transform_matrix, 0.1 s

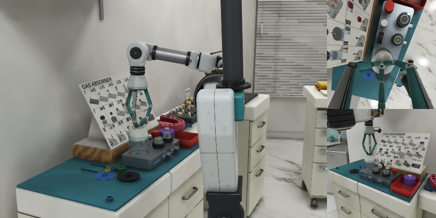R 392 -536 183, 2 1 -100, -87 50 -2, 13, tips 0 -10 198, 10 8 198, -13 8 200. Base. Camera -52 1100 665, 19 -95 -24, -98 -20 -1
matrix: -0.501 -0.865 0.025 0.392 -0.865 0.501 0.005 -0.536 -0.017 -0.019 -1.000 0.183; gripper: 0.013; thumb: 0.000 -0.010 0.198; index: 0.010 0.008 0.198; middle: -0.013 0.008 0.200
base: 0.000 0.000 0.000

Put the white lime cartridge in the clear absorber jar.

matrix: -0.501 -0.865 0.031 0.393 -0.865 0.502 0.003 -0.535 -0.018 -0.025 -1.000 0.185; thumb: 0.000 0.008 0.191; index: -0.013 -0.007 0.187; middle: 0.015 -0.010 0.187
